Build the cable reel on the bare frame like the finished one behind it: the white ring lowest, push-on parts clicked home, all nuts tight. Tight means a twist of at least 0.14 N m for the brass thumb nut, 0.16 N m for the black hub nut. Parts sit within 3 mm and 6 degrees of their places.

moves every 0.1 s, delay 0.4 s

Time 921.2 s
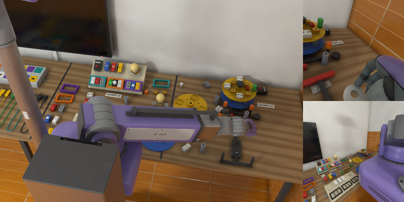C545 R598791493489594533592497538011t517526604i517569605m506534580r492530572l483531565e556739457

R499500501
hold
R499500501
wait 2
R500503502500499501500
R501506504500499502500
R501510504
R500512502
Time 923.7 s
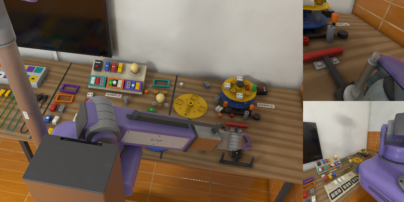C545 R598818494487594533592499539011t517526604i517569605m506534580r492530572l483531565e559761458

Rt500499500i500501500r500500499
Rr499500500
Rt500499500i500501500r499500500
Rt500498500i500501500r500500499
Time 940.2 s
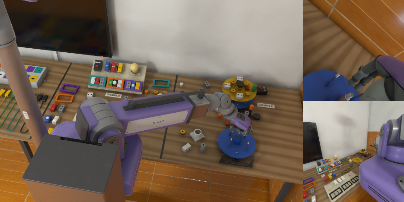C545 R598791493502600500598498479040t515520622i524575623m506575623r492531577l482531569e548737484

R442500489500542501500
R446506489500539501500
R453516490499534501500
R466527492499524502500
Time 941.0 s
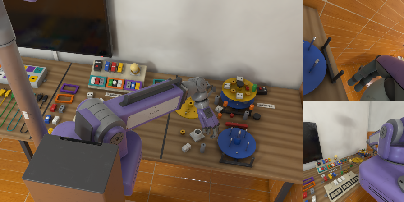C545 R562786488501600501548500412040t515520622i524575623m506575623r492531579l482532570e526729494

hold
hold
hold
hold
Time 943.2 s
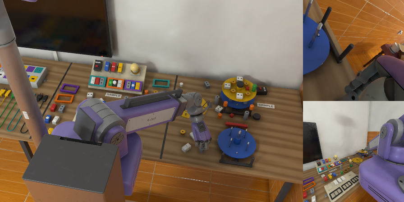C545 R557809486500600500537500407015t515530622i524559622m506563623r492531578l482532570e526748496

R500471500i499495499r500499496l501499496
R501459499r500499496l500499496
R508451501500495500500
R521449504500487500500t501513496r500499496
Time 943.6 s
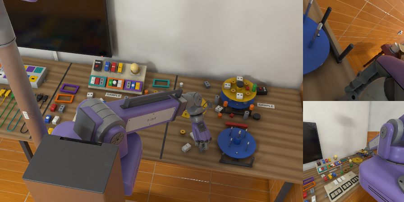C545 R557808486500600500537500407013t516532622i524558622m506562623r492530574l484531565e526748496

R535456505500477500500r500499496l500501498
R546471503500468500500r500500496
R552486501500464499500r500500496
R553496500500464499500
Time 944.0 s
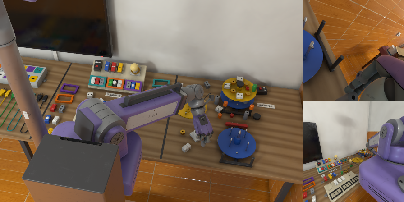C545 R558794486500600500538500408013t515532622i524558622m507562623r492529570l484530560e526736495

R546501500500469499500
R535506500500476499500
R521507500500485498500
hold
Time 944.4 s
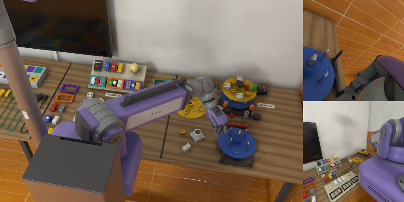C545 R573782487500600500569500427013t515532622i524558622m507562623r492528566l483531557e532726491

hold
Rt500509497i500498499m499494497r500501498
hold
R501500500
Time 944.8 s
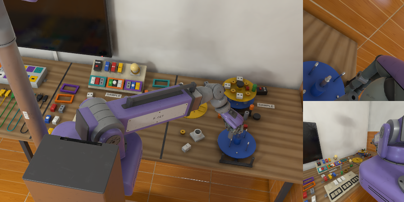C545 R587783487500600500588500452013t515532622i524558622m507562623r492528565l483531557e540728485

R502502500499500500500m500494498
R503504501498500501500
R502506501
R501507501
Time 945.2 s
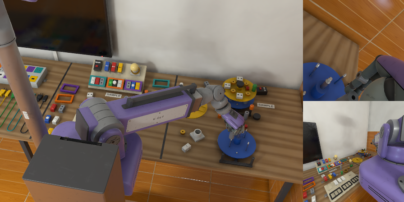C545 R588784487501600500589499455013t515532622i524558622m506562623r492529565l483531557e540728484

R500510500t501510497i499497499
R500513500
R500519500t501511497i499496499
R500524499m500493498
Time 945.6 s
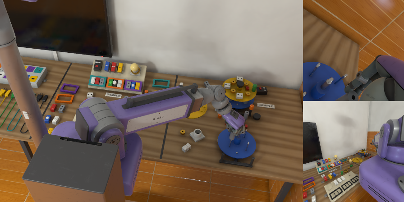C545 R589786487500600498589499455013t515532622i524558622m506562623r492529565l483531557e541730485

R500526500l501500500
R499526500i499495499m499492497
R499521500t500511496
R499515500
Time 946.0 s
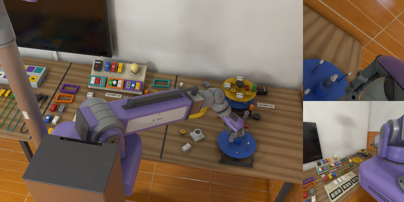C545 R589791487500600498589499455013t516532622i524559622m506562623r492529565l483531557e542734485

R500508500
hold
Rt500512496
Rt501513496
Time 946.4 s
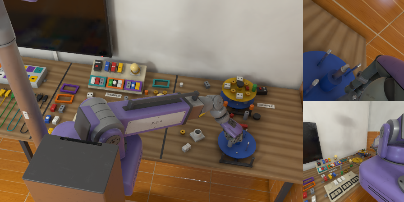C545 R589800487500600498589499455013t515532622i524558622m506562623r492529564l483531557e542742486

hold
Rt500507498i500498499m500496498
R500499500t500499500i500499500m500499500r500499500
Ri500501500m500501500r500500501
Rr500501500
Rt500500499i500502501m500501500r500500499
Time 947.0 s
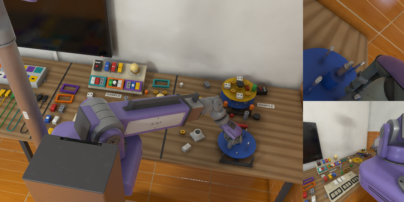C545 R589803487500600498589499455013t515532622i524558622m505562623r492529564l483531556e542744486

Rt500499500m500501500r500500499
Rt500495500i500505501m500505500r499500500l500500501
Rt500493500i500511501m500508500r499500503l499500506
Rt500495500i500509501m501506500r499501509l500499507
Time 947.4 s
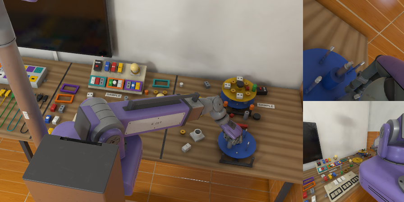C545 R589802487500600498589499455016t515530622i524559622m505563623r493529565l484531557e542744486

Rt500499500i500506500l500501509
R500499499t500503500i500500499m501498499r500501506l500501504
R500491500t500499500i500502500m500501500r500502504l500501503
R500480500i500503500m500502500r500501503l500501502
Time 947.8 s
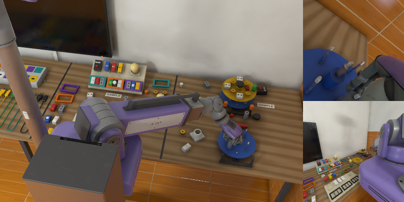C545 R589802487500600498589499455025t515526622i524564623m505568623r492529566l483531558e542744486

R502466505500501500500l500501505
R507456512500502500500r500500502
R515459528500504500500
R524470543500507500500
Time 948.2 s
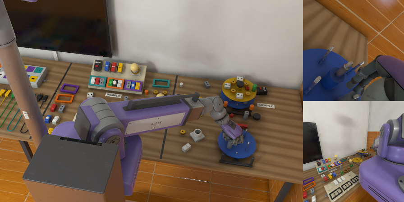C545 R589802487500600498589499455029t515525622i524569623m506570623r492530575l483531565e542743486

R531484555501509500500
R534494559501510500500
R535498560501510500500
R534500560501510500500
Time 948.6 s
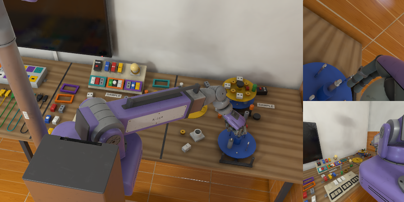C545 R592787492500600498588499453034t515523622i524572623m506572623r492531578l482532570e545731490

R532505556501510499500
R529513551501509499500
R522525538501506500500
R514533526501504500500
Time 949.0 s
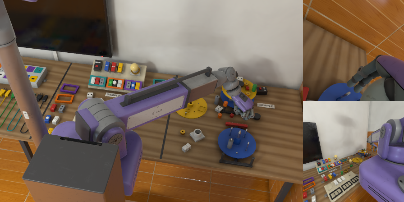C545 R605783513499600499581500442034t515523622i524572623m506572623r492531578l482532570e560729512

R507535512
R503533505
R500522501
R499511499
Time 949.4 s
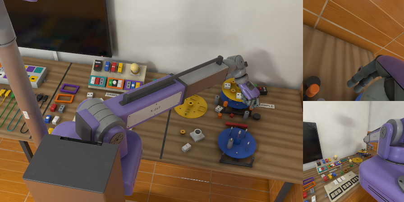C545 R617788533500600499574500433034t515523622i524572623m506572623r492531578l482532570e575734533

hold
hold
hold
hold
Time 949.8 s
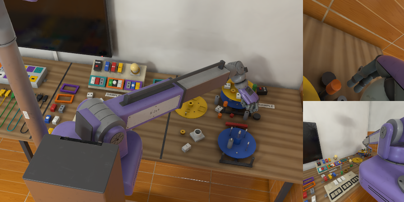C545 R619800536500600500573500431034t515523622i524572623m506572623r492531578l482532570e577744537

hold
hold
R500498499
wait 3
R499509500t500503500i500496500m500496500
R499519500t500506500i500493500m500494500
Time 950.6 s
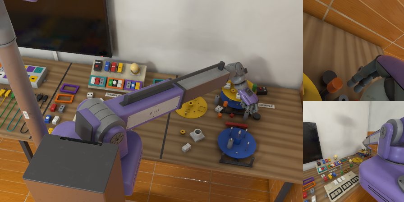C545 R619801536500600500573500432034t515523622i524572623m506572623r492531578l482532570e577745536

R499521500m500494500
R499515499t500505500i500493500m500494500
R499507499t500504500i500493499m500494500
Rt500504500m500494500
Rt500505500i500498500m500494500
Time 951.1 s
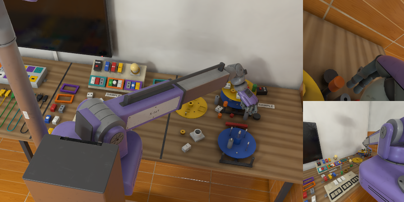C545 R619805536500600500573500432028t515526622i524569623m506569623r492531578l482532570e577748537

Rt500502499i499500500m500498499
Rt501506498i499498500m500497498r500500498
Rt501511496i499495499m500495497r500499496l501499497
Rt501509497m500496498l501499496
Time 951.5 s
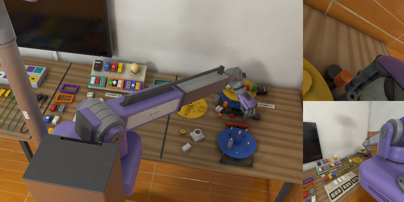C545 R619809536500600500573500432017t515530622i524562623m506562623r492531578l482532570e577751537

Rt501509497i499495499m500495498r500499496
Rr500499496l501499496
R500493500r500499496l501500496
R500482500t501510497r500499496l501500496
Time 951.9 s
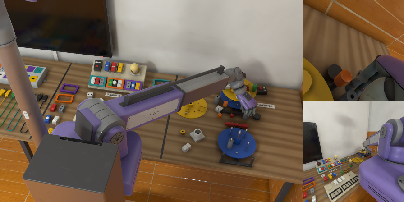C545 R619809536500600500573500432015t515531622i524562623m506561623r492531578l482532570e577751537

R499468498m499495498r500499496l501500496
R498455494500497500500r500499496l501500497
R496449485500491500500r500499496l500500497
R492447471500482500500t501511497i499495499r500499496l500500498
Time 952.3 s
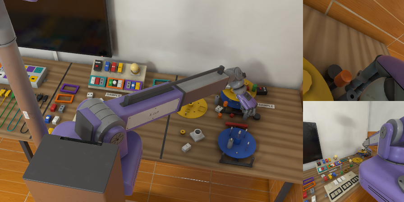C545 R619808536500600500573500432015t515531622i524561623m507560623r492529573l483530564e577751537

R488458457500473500500m500494498r500500496l500500498
R485473445500465499500t501513496i499494499
R485487441500462499500
R485495442500462499500r500501498
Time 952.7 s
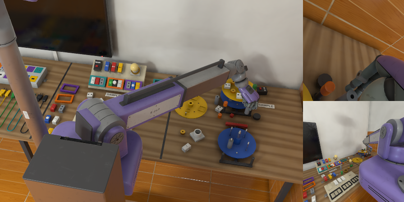C545 R618794534500600500576500435014t515531622i524561623m506560623r492528568l484531559e575738533

R487500451500468499500t500513496
R490505463500477499500
R494507478500486500500
hold
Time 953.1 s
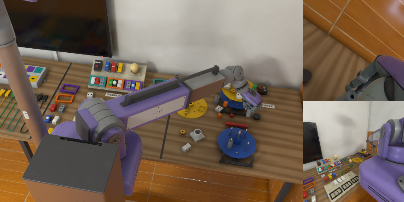C545 R614782518500600500594500465014t515532622i524561623m506560623r492528565l483531557e564728506

R499501498
hold
hold
R501502500501500500500
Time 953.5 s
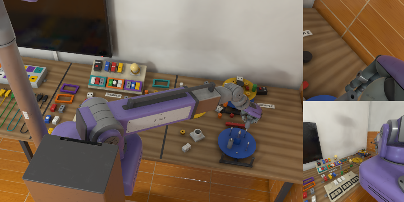C545 R609783500501600500600499505014t514532622i524561623m506560623r493529565l483531557e558728485

R501505501
R501507500
R500508500
R500510500
R500513500
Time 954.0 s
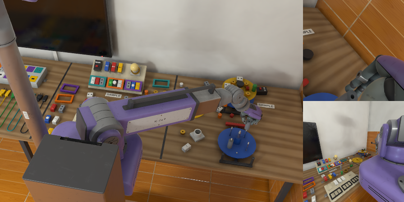C545 R609784500501600501600499506014t514532622i524561623m506560623r493529565l483531557e558729484

R499519500
R499524500
R499526500
R500525500
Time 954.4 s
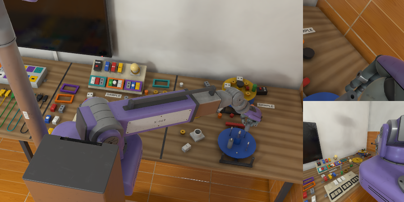C545 R609787500500600501600499506014t514532622i524561623m506560623r493529565l483531557e559732483

R500520500
R500515500
hold
hold
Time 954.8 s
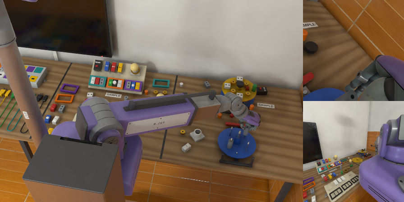C545 R609796500500600501600499506014t514532622i524561623m506560623r493529565l483531557e559739484

hold
Rt501509497i500496499m500495498
Rt500503499i500499499m500498499
Rt500499500i500501500m500501500r500500501
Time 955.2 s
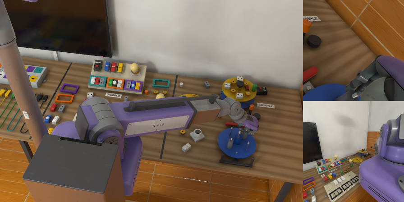C545 R609802500500600501600499506014t514532622i524561623m506560623r493529565l483531557e560744484

Rr500500501
Ri500501500m500501500r500500499
Rt500499500i500501500m500501500r500500499
Rt500497500i500503500m500503500
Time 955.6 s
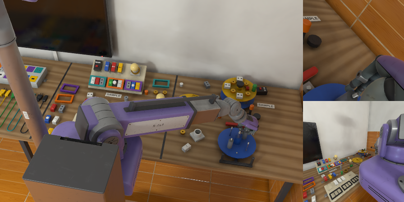C545 R609802500500600501600499506015t514531622i524561623m506561623r493529565l483531557e560744484

Rt500493499i499507500m500508499r500500503l500500502
Rt501495500i500507500r499501505l499500508
Rt501498500m500505500r499501505l499500507
R499496500l499502509
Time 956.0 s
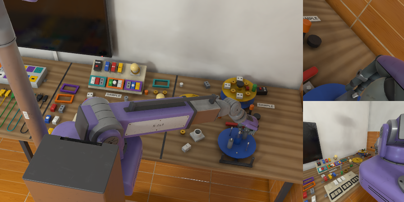C545 R609802500500600501600499506018t514530622i524563623m506562623r493529565l483531557e560744484

R499486500t500499500i500502500m500502500r500501503l500502507
R497476502m500502500r500501503
R487471510r499501503l501501504
R474473520r499501503l500501502
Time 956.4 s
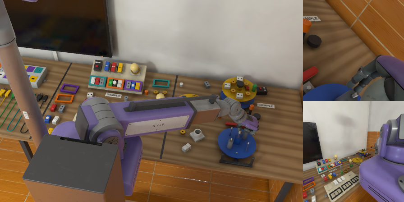C545 R609802500500600501600499506031t515524622i524570623m506570623r492530571l482530563e560744484

R459483531500499500500r499501503l500501502
R449492537r500500502
R443499540l501500501
R441500540
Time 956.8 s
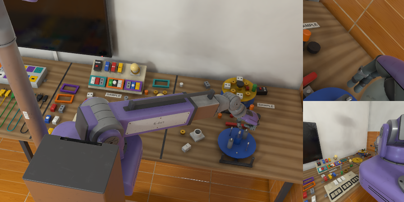C545 R606794502501600501600499506033t515524622i524572623m506572623r492531575l482532569e558738485

R441500538500499501500
R440499537
R439500535
R438500533
